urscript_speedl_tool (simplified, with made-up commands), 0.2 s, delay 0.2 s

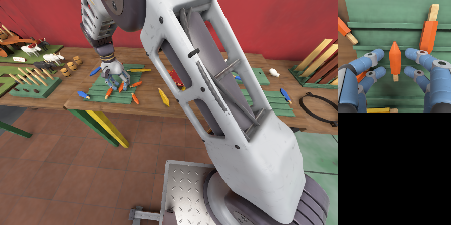R -265 428 471, 1 100 -2, -100 1 5, 35, tips 18 -25 147, 18 25 146, -18 25 147, -18 -25 147. Base. Camera 1299, 0 83 56, 100 0 0

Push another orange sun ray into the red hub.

speedl(in_tool([0.000, 0.000, 0.000, 0.00, 0.00, 0.00]), a=5)
rq_move(200)
set_thumb([0.000, 0.033, 0.000])
set_index([0.000, -0.022, 0.000])
set_middle([0.000, -0.024, 0.000])
set_ring([0.000, 0.027, 0.000])
set_base([0.000, 0.000, 0.00])
